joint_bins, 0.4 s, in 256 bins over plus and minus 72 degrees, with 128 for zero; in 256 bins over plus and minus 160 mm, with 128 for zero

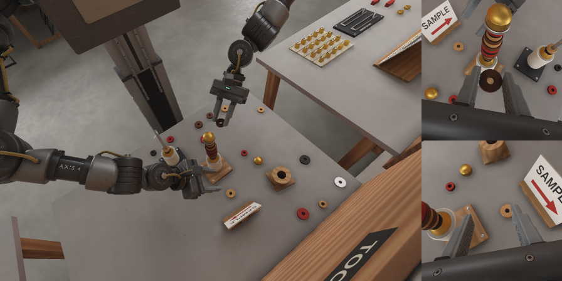R joints 66 24 -109 80 -14 0 -113, 566 -38 124, 23 67 -71, 94 -33 0, 53. L joints 76 41 -117 120 -12 -26 -104, 446 85 222, 29 -64 -71, -91 -41 -1, 31. Torso joints 867. Base. Camera 788 -123 756, -48 22 -85, 57 81 -11

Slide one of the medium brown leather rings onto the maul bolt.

116 113 130 99 135 129 131 123 138 104 133 136 113 128 141 51 128 128 128 128
